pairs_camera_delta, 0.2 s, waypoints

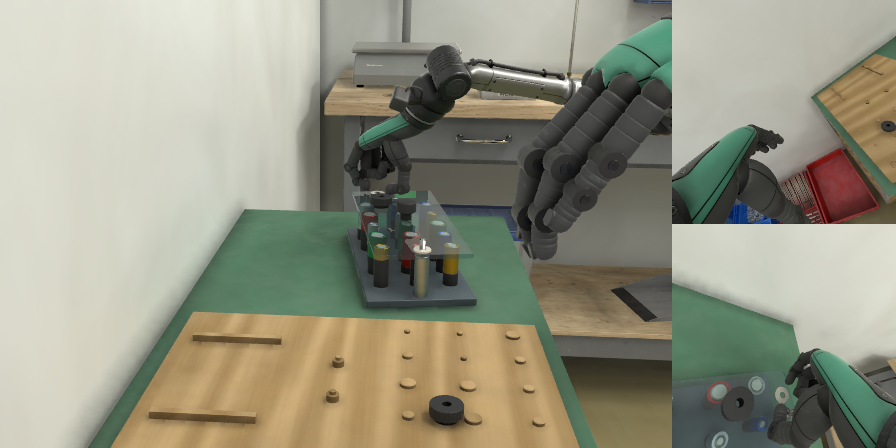R 66 -46 1221, 0 95 32, -81 -19 56, 17, tips 17 25 106, 17 69 107, 6 44 73, -10 40 65, -21 39 59. L 167 1 427, 0 95 30, 100 1 -2, 96, tips 15 12 123, 21 -106 124, 4 -106 125, -13 -107 122, -28 -104 102. Base. Camera 1227, 1 -95 -31

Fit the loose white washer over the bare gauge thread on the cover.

R: position x=+0 y=+1 z=+0 grip=+2 thumb thumb_x=+0 thumb_y=-1 thumb_z=+0 index index_x=+0 index_y=+2 index_z=+0 middle middle_x=+0 middle_y=+0 middle_z=+1 ring ring_x=+0 ring_y=+0 ring_z=+1 little little_x=+0 little_y=+0 little_z=+1 | base forward=+0 left=+0 turn_left=+0.0
